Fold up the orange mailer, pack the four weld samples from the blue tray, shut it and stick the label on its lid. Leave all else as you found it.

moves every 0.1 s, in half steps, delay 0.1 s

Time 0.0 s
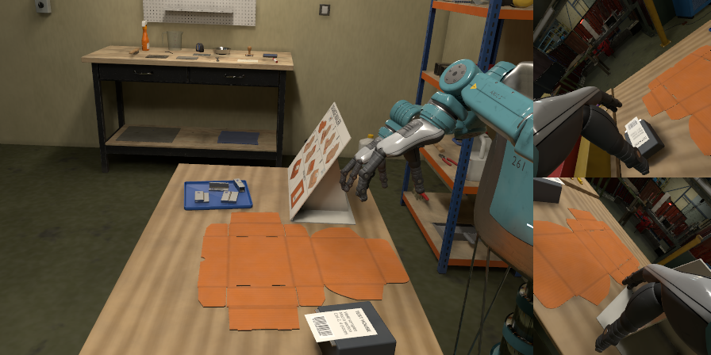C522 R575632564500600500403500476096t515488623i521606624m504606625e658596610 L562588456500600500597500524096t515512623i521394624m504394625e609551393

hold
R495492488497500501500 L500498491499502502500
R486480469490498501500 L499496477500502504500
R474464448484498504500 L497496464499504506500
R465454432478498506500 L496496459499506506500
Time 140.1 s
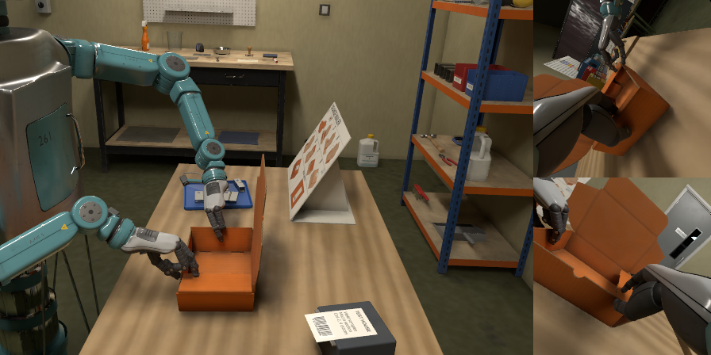C522 R459647469532594509595468495003t518547620i514587626m506543575e367622416 L478652523526594480494522597000t514461623i517440624m507455562e435565600

Lt500498500i500501500m500500501
Lt499499500i499500500m500500502
L501506498497502501500i499501500m500501503
L504516498493502501500m500501503
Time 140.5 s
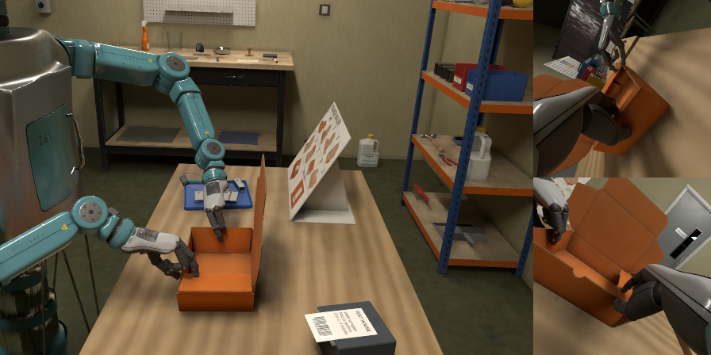C522 R459647469532594509595468495003t518547620i514588626m506543575e367621416 L478652523526594480495522597001t513462624i516438625m507456564e434566600

L503522499496502500500t500498499m500500503
L502528501503500499500t500496499i500503499
L501530498510498503500t503494499i500503499m500500502
L501532498514496503500i500504499m500500501
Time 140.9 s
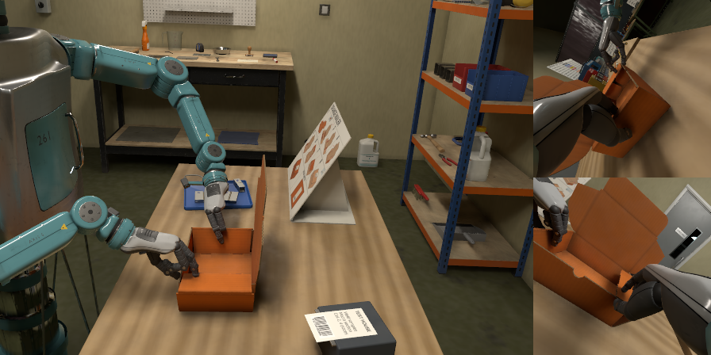C522 R459647469532594509595468495004t518547620i514588626m506543575e367621416 L478653522527594479495523597001t513463624i516439625m507455564e434568600

L501534498516496504500t503493498i501504499m500500501
L501534498520496505500t503491498i501505499m500500501
L500532500520496505500t503491497
L500532500516496504500
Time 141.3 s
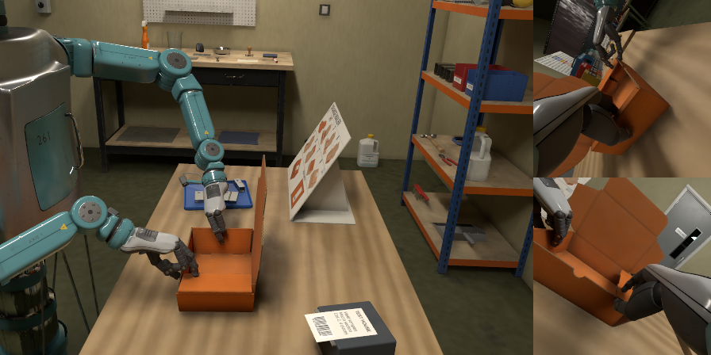C522 R459647469532594509595468495004t518547620i514588626m506543575e367621416 L478653522527596491492512599001t514463624i516440624m507455560e439560594

L499530502t502491497
L498530503507500504500m500500503
hold
L498530503502500504500
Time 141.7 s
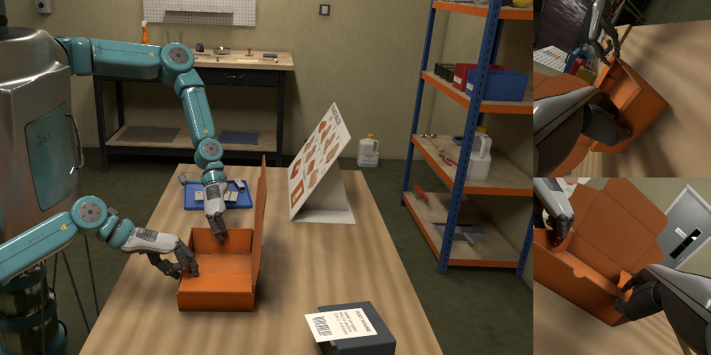C522 R459647469532594509595468495004t518547620i514588626m506543575e367622416 L478654522526596495492508599001t514463624i516440624m507454559e441557591

hold
hold
L500520504501500503500t501493498i500503499m500500502
L501512503497500501500t500498500i500501500m500500501
L499506502493502501500t500501500i500499500
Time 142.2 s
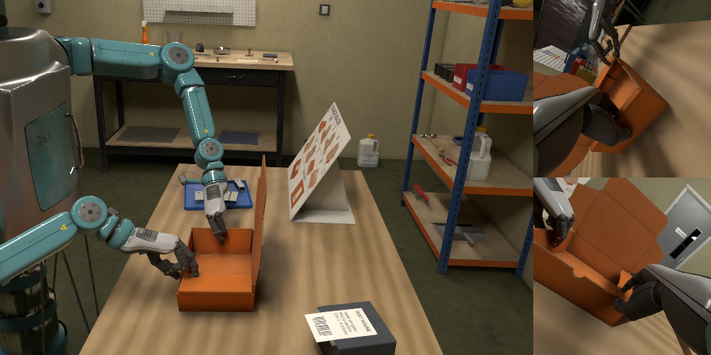C522 R459647469532594509595468495003t518547620i514588626m506543575e367622416 L478653522526596494491508599001t514463624i516440625m507454559e440558592

L499500502488504500500t500501500
L500496500484504500500t500502500i500498500
L501492503482504499500t500502500i500498500
L501492503485504498500t501507500i500495500m500501503
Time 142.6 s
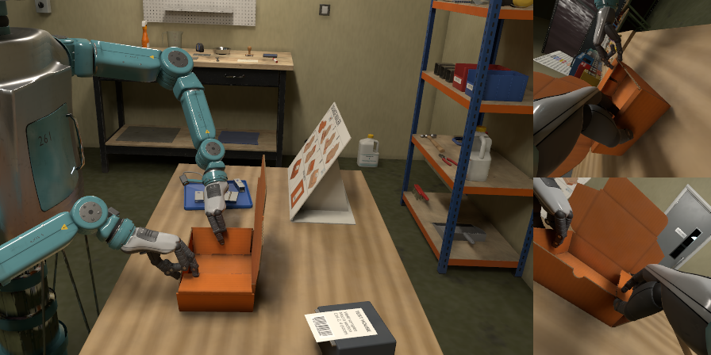C522 R459647469532594509595468495003t518547620i514588626m506543575e367622416 L478653521525595485494518598007t513467625i516436625m507454560e436564598

L501494503488504498500t502510499i500493500m500500506
L501498503492502498500i500493500m499502510
L501500503496500500500t501504500i500494500m499501509
Lm499501507
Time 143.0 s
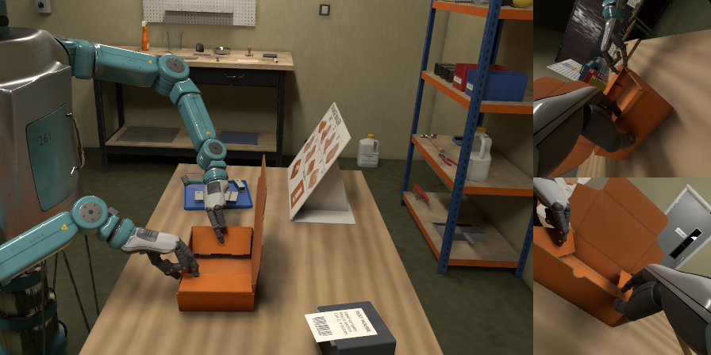C522 R459647469532594509595468495003t518547620i514588626m506543575e367622416 L478651522526594477496525597020t515476624i515427625m506456568e434567601

Lt500499501m500500504
Lt500499500
Li499501500m500500502
Li499502500
Li499503500m500500502
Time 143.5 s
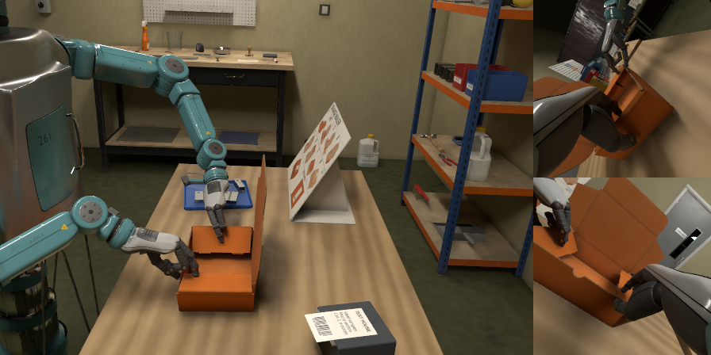C522 R459647469532594509595468495003t518547620i514588626m506543575e367621416 L478651522526594476496526597020t515476624i515425625m506457573e434567601

L502504501t500496500i500499500
L501506503496502500500
L502506504491502500500t500496500i501499500m500499501
L501508505488502500500t500496500
L501508505488504498500t500496500
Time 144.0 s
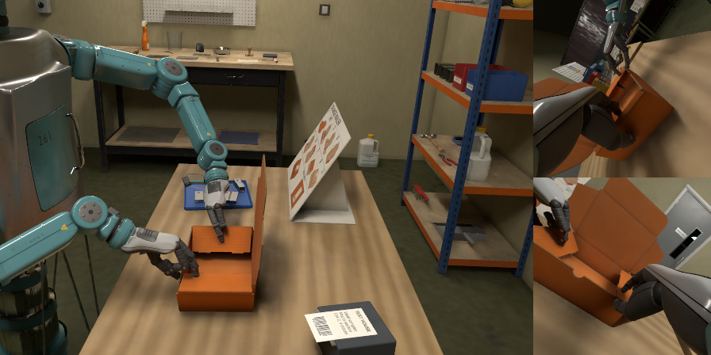C522 R459647469532594509595468495003t518547620i514588626m506543575e367621416 L478651522526592471497531595016t515471624i515424625m506456573e432571603

L501510505489504499500
L501510505491502500500t500501500
L500510504493500501500t500496498i500508499m500501500
L501510503496500500500m500501499
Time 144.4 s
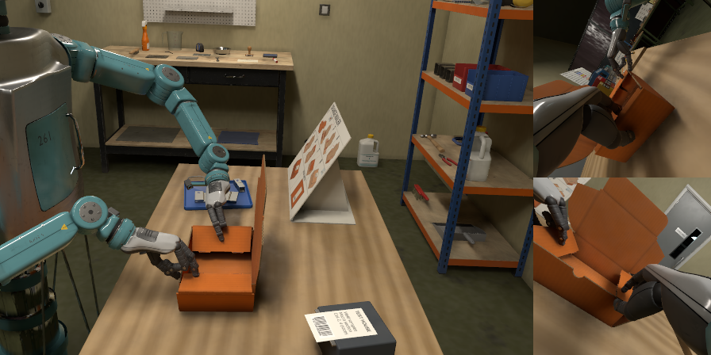C522 R459647469532594509595468495003t518547620i514588626m506543575e367621416 L478651522526589464500538593015t515469624i515423625m506456573e429575604

L501510503t500495499m500501498
L501514503i501506499
L501520503m500500499
L499526502502500501500i501506499
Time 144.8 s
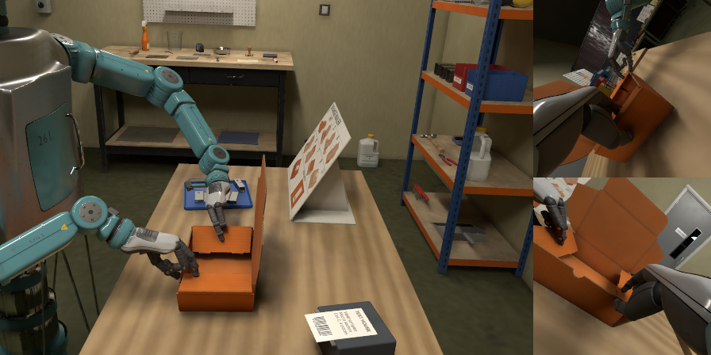C522 R459647469532594509595468495004t518547620i514588626m506543575e367621416 L478652522527589463500539592012t515468624i515425625m506456570e428576604

L499532502506498501500
L499534502512498502500
L499534502517496503500
L497534501520494505500
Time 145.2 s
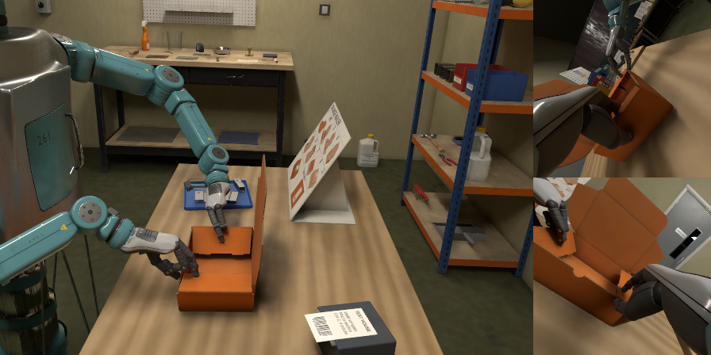C522 R459647469532594509595468495003t518548620i514588626m506543575e367621416 L479652522527591469499533594012t515468624i516428625m506454568e431574602

L497532501522494506500t501495499i500504500
L497530501522494506500t501494498i500506499m500502502
L499528502520496505500t501492498i500506499
L498522503517496503500t501491498i500507499
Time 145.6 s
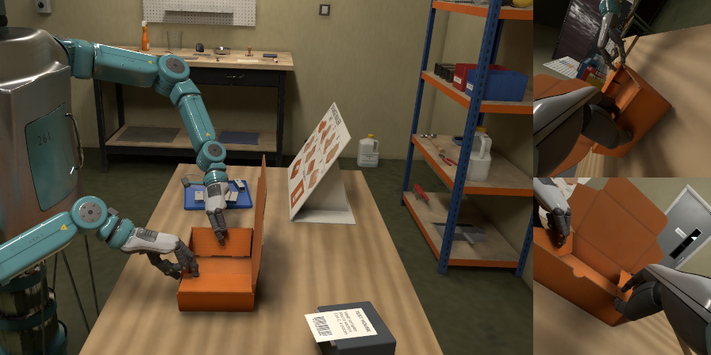C522 R459647469532594509595468495003t518548620i514588626m506543575e367622416 L479653522526595484494518598008t515466623i516433624m506454566e437565597

L499510506t502491498i501506499m500502503
L497502505498500503500t502489497i501507499m500502502
L498500508483504502500t502488496i501508498
L498500508478506499500t502487496i501508498m500501500
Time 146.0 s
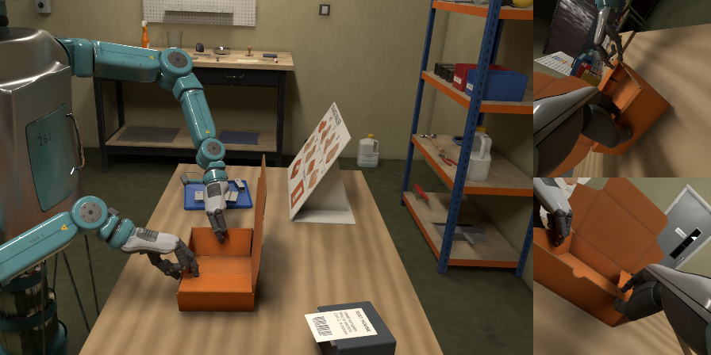C522 R459647469532594509595468495003t518547620i514588626m506543575e367622416 L478653522525595483494519598002t515463623i516437624m506456568e436564598

L499500506485504498500t502486496i501508498
Lt501487496i501509497m500500499
Lt501487496i501510497
Lt501486495i501510497m500500498
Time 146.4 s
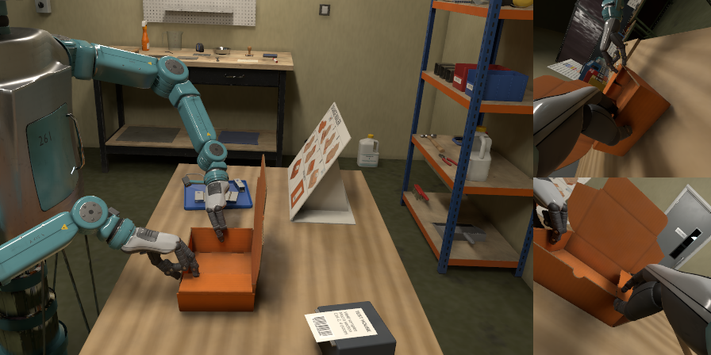C522 R459647469532594509595468495003t518547620i514588626m506543575e367622416 L478653523526594477496525597000t516460623i517440623m506455567e433568601

Lt501484494i501512496m500500498
Lt502483493i502513495m500500498
L501500498498500499500t502484494i502512496m500500498
L501506498t502487495i502510497m500500498
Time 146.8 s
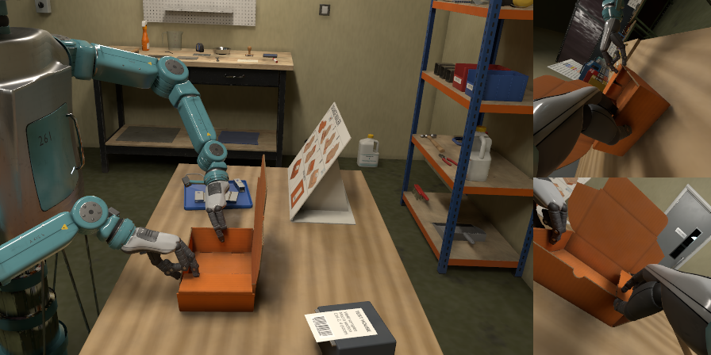C522 R459647469532594509595468495003t518547620i514588626m506543575e367621416 L478653523526594476496526597000t515459623i516440624m506455565e433569601

L499516497500500500500t501489497i501508498m500500498
L499524497503500502500t501491497i500506498
L499530497508498502500t501492497m500500499
L499532497511498501500i500504499
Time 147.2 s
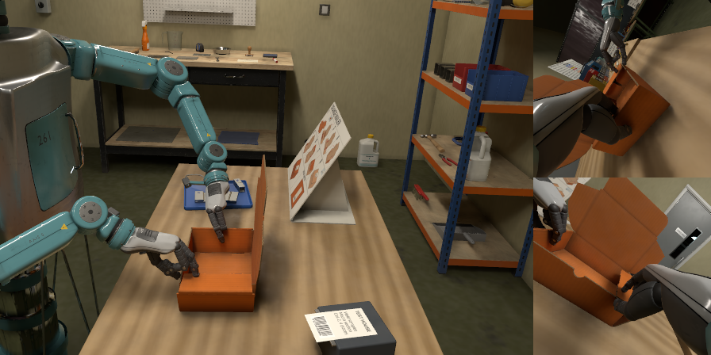C522 R459647469532594509595468495003t518548620i514588626m506543575e367621416 L478653523526594478496524597000t515459623i516440624m506454563e434568600

L499534497512498502500t501493498
L498534496516496504500
L499534495520496505500i500503499
L498532496520496505500
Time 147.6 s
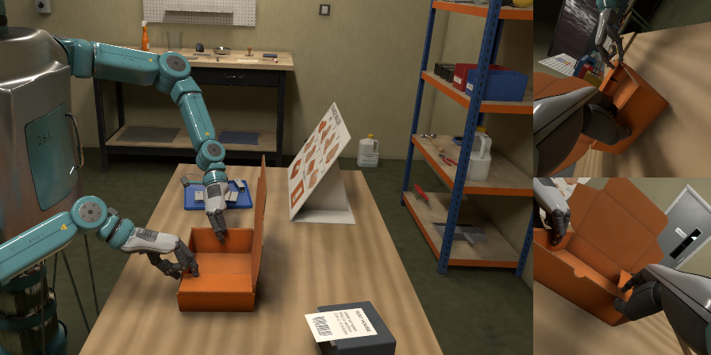C522 R459647469532594509595468495003t518548620i514588626m506543575e368621416 L479654522526596488493515599000t514461624i516440624m506454560e438562595

L498532499519496504500
L498532499514498503500t501492498i500502500
hold
hold
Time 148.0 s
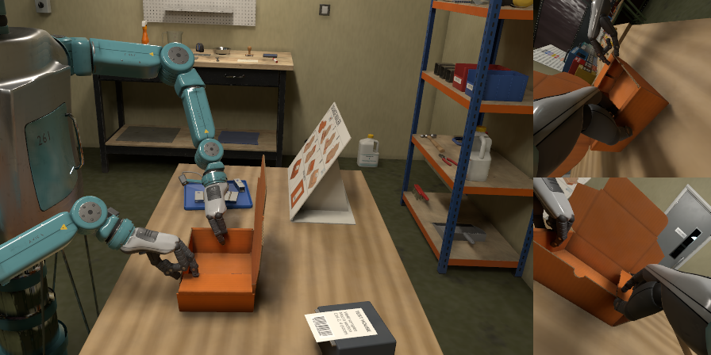C522 R459647469532594509595468495003t518548620i514588626m506543575e367622416 L479654522526596496491507599000t514462624i516441624m506455559e441557590

hold
L498530503t502492497m500500502
L497528501t501496499i500501500
L497524501502498504500t500501500i500499500m500500501
L497520501m500500501
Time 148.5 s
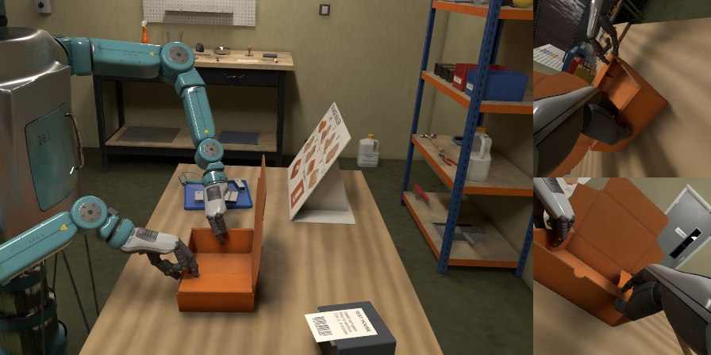C522 R459647469532594509595468495003t518548620i514588626m506543575e367622416 L479654522526597496491506599000t514463624i516441624m506454559e441557589

L497516501501500503500t500501500i500498500
L496508502497502501500t500501500i500497500
L496502502493504501500t501504500i500495501
L498496503487504499500t501512499i500491501m500501505
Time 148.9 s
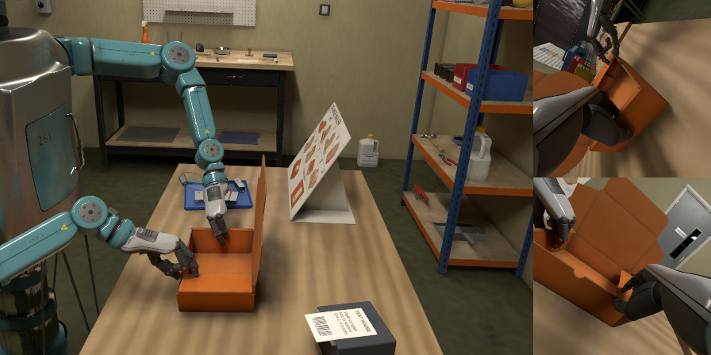C522 R459647469532594509595468495003t518548620i514588626m506543575e367622416 L478654521525597495491507599004t514465625i516438624m506454559e441558591

L500490504480504498500i499492501m500503510
L500488504477506496500t500507500i499496501m500502511
L501490503479506497500m500499508
L502496504485504498500m500500503
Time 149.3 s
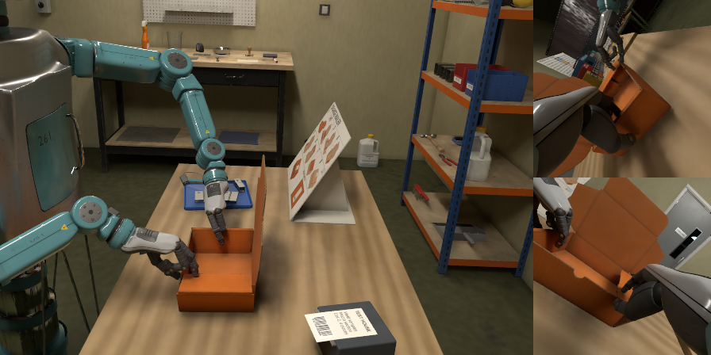C522 R459647469532594509595468495003t518548620i514587626m506543575e367622416 L478652521526595481495521598017t515476624i515430625m506457570e435566599

Lm500500502
Lm500500502
Lm500500502
Lm500500502
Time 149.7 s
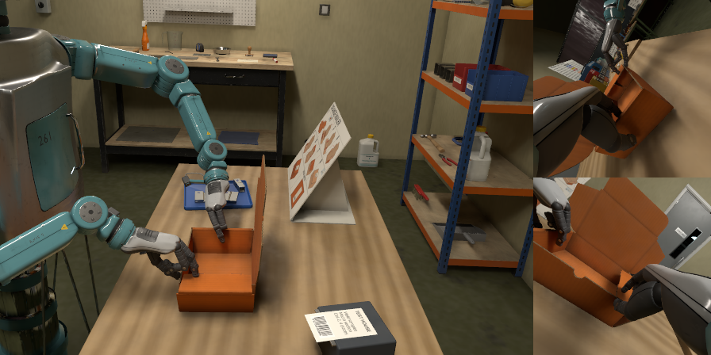C522 R459647469532594509595468495003t518548620i514587626m506543575e367621416 L478651522526594476496526597017t515476624i515431626m507457574e434568601

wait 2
R513476494489494512500i500499500 Lt500495500i500506500
R524448486477486519500i499500500 L501502503
R525436484482474515500t500499500i500502500 Lt500495500i500507500
R516440484492462507500t500497500i500503500 Lt501495500i501507500
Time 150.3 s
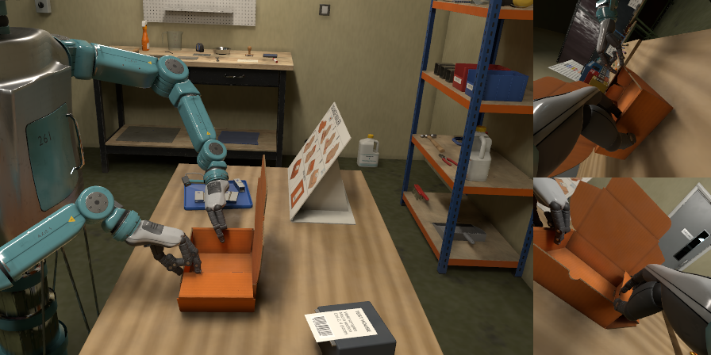C522 R462640467524597502597476504002t518548620i514587626m506543575e379620413 L479652522526594476496526597011t515472624i515435626m507457574e434568601

R520442477496438500500t499487502i501507500 Lt500496500i501507500
R529446468494418494500t498474504i501509500 Lt500496500i501507500
R534460464494414490500t498469504 Lt500495500i501507500
R536474465495416488500t498475502i500502499 Lt500495500i500501499
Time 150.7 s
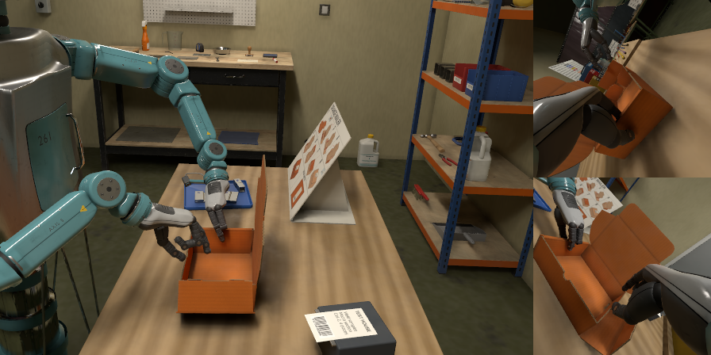C522 R466629462523597507583477550025t517530623i515596626m506543575e389604392 L478652522526594476496526597002t515467625i516443626m507457574e434568601

R537484463495420488500t499485501i500498500 Lt500499500i500504499
R541490461496426486500i500496500 Lt501490496i502514495m500500499
R541498461496430486500t500497500i501496500e540470498 Lt502480492i504525490m500500497
R540500463495430485500i501496500 Lt503471487i506531484
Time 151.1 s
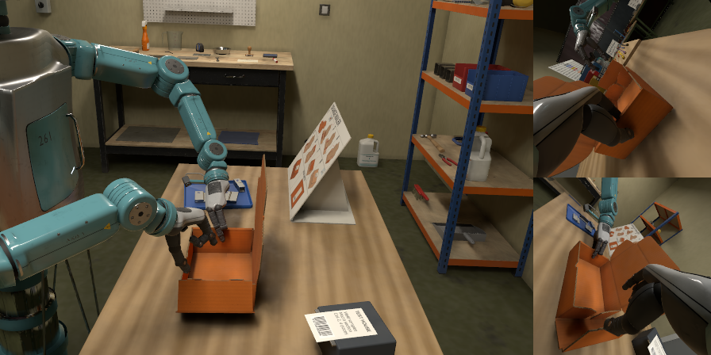C522 R474626454525596516541475588044t515510625i515594626m506543575e398589383 L478652522526594476496526597000t515466624i516446626m507457574e434568601

R538500469493428484500t500499500i500496500 Lm500500497
R527498481494446490500i500496500 Lt503471487m500500497
R511500493498474496500i500496500 Lm500500497
Ri500496500 Lm500500497
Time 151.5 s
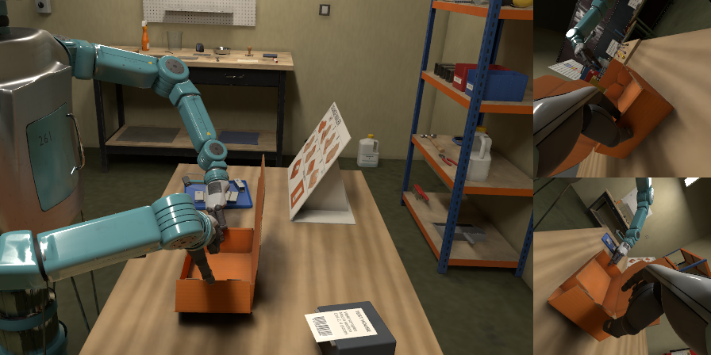C522 R481626449524594523499476597042t515509625i515589626m506543575e407589389 L479652522526594476496526597000t515465624i517447626m507457569e434568601

Ri500496500
R499500502 Lm500500497
hold
Lt504472487m500500497
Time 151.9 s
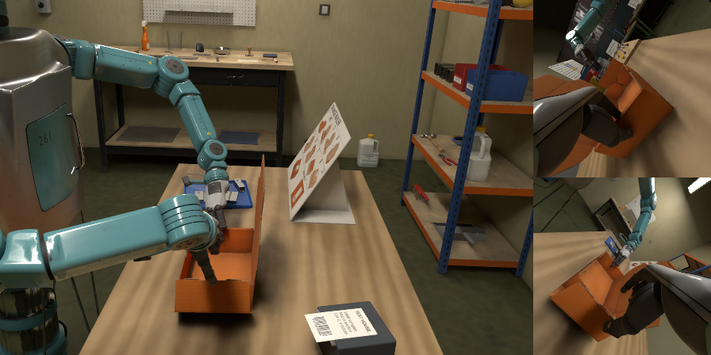C522 R481626449524594523498477597040t515509625i515585626m506543575e407589389 L479652522526594476496526597000t515464624i517447626m507457566e434568601

hold
hold
Lm500499499
L497500501
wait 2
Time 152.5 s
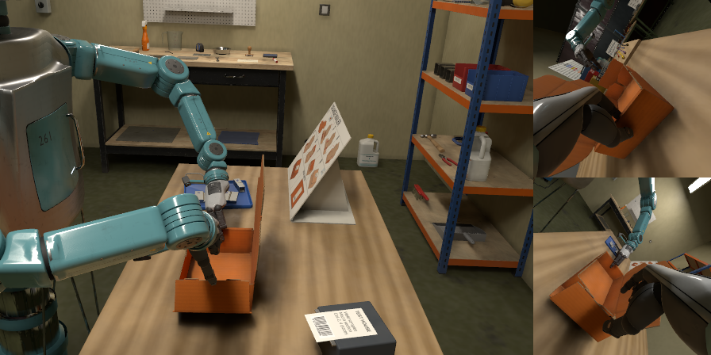C522 R480626449524594523498477597040t515509625i515584626m506543575e407589389 L478652522526594476496526597000t515464624i517446626m507456563e434568601

hold
R499510474503500499500t500502500i500497500
R497520448505500499500t500503500i500496500
R495528440507500499500i500496500
R496530447507500499500t500503500i500497500
